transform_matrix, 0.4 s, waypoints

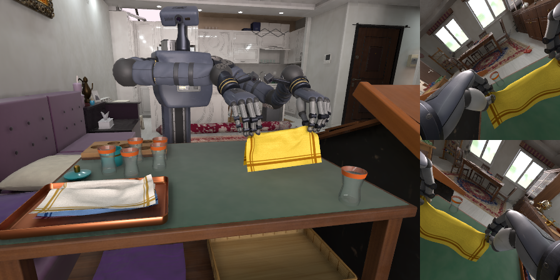R 718 -24 147, 33 10 -94, 94 -14 31, 0, tips 16 46 121, 21 58 125, 4 53 123, -12 52 122, -28 55 109. L 745 155 145, 29 -14 -95, -94 15 -31, 0, tips 16 -44 122, 21 -57 126, 4 -54 124, -12 -50 121, -27 -53 109. Base. Camera 1234 -391 286, -88 40 -26, 41 91 0
right matrix: 0.104 0.938 0.330 0.718 0.985 -0.143 0.098 -0.024 0.139 0.315 -0.939 0.147; gripper: 0.000; thumb: 0.016 0.046 0.121; index: 0.021 0.058 0.125; middle: 0.004 0.053 0.123; ring: -0.012 0.052 0.122; little: -0.028 0.055 0.109
left matrix: -0.184 -0.939 0.290 0.745 -0.979 0.148 -0.140 0.155 0.088 -0.310 -0.947 0.145; gripper: 0.000; thumb: 0.016 -0.044 0.122; index: 0.021 -0.057 0.126; middle: 0.004 -0.054 0.124; ring: -0.012 -0.050 0.121; little: -0.027 -0.053 0.109
base: 0.000 0.000 0.000

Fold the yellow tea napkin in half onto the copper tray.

right matrix: 0.022 0.908 0.418 0.716 0.989 -0.081 0.123 -0.055 0.146 0.411 -0.900 0.178; thumb: 0.017 0.056 0.116; index: 0.020 0.047 0.121; middle: 0.004 0.053 0.122; ring: -0.012 0.053 0.122; little: -0.028 0.054 0.109
left matrix: -0.141 -0.910 0.390 0.732 -0.984 0.085 -0.157 0.125 0.110 -0.406 -0.907 0.176; thumb: 0.017 -0.057 0.117; index: 0.020 -0.045 0.121; middle: 0.004 -0.052 0.123
